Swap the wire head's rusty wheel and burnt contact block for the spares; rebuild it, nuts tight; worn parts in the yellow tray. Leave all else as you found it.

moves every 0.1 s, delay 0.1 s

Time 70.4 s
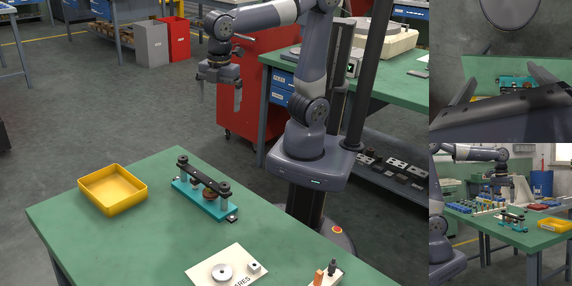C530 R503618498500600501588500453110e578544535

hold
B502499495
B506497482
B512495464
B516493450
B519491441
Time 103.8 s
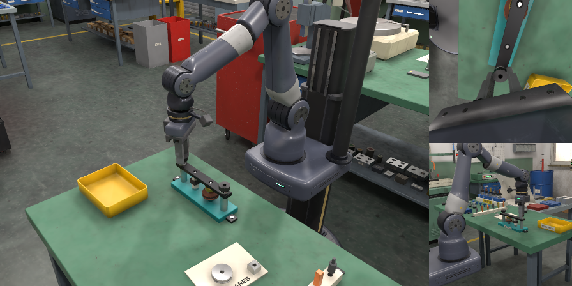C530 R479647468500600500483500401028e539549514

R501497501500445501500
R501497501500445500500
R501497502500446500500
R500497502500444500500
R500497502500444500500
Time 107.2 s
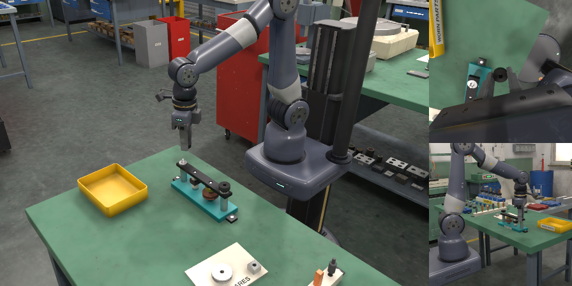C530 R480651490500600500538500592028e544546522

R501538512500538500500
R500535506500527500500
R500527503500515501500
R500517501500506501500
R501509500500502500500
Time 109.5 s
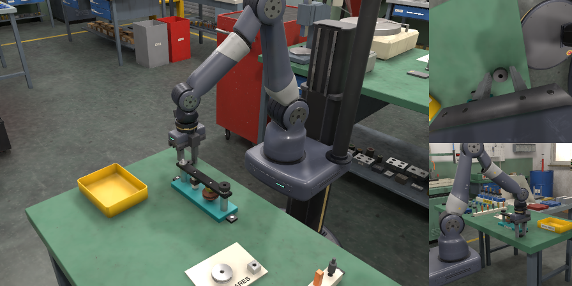C530 R480667493500600500574500568040e535549519

R502471497500508500500
R504460492500517500500
R509457482500525500500
R514460472500531500500
R518468464500536500500
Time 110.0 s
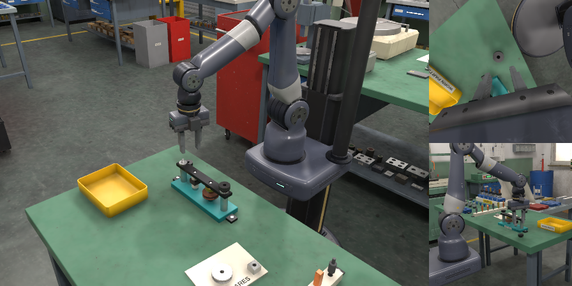C530 R484647486499600500593500537040e548546523

R520475457500540499500
R521483454499542499500
R522488453499542500500
R523492451500542500500
R523496451500540499500
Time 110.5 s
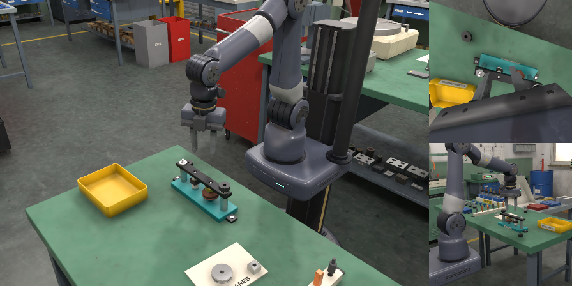C530 R495638463499600501595501468040e550546520

R523499452499536499500
R521501455499531500500
R518504462499523500500
R513506471499515499500
R506508485499508499500
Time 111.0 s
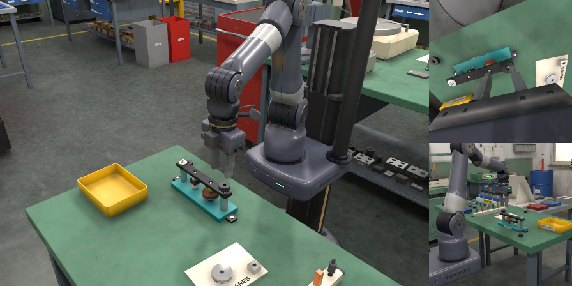C530 R507638439499600501563501423040e548548508

R502508495
R500505500
hold
hold
R500500502
R500504501
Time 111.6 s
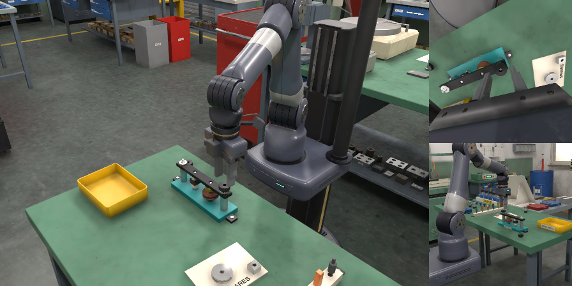C530 R508641437500600500560500420040e547549504

R500509501
R500513501
R500513501
R500509500
R500506501
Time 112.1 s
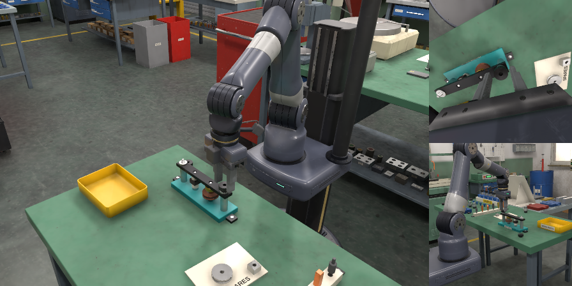C530 R508646437500600500560500420040e546550503

hold
R500500501
R500499501500500500460
hold
R500500501
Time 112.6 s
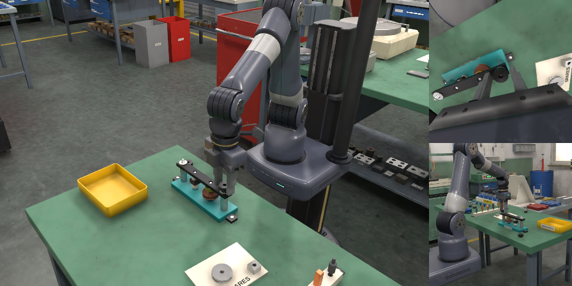C530 R508648437500600500560500420040e545550502

hold
hold
hold
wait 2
R500500501500491501500
R500500501500479501500
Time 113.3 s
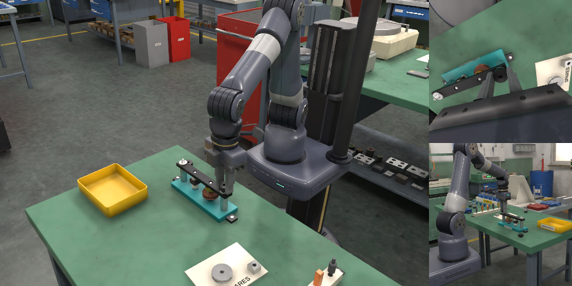C530 R508648437500600500564500423028e546550502

R500500501500464500500
R500500501500453500500
R500500501500449500500
R500500501500449500500
R500500501500448500500
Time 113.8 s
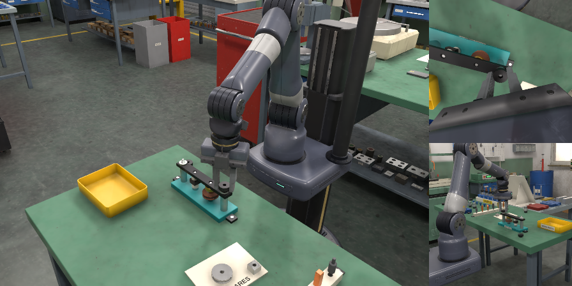C530 R508648437500600500600500496028e546550502

R500500501500447500500
R500500501500448500500
R500500501500448500500
R500500501500449500500
R500500501499448500500
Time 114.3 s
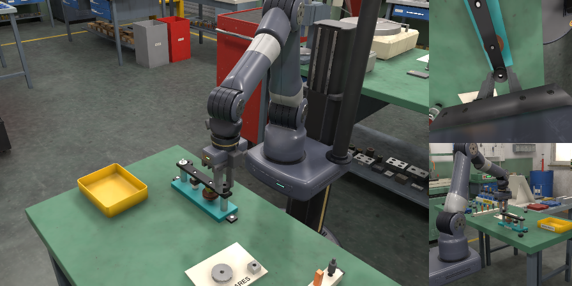C530 R508648437500600501559499581028e545550502

R500500501499447500500
R500500501500449500500
R500500501499448501500
R500500501499448500500
R500500501500447500500
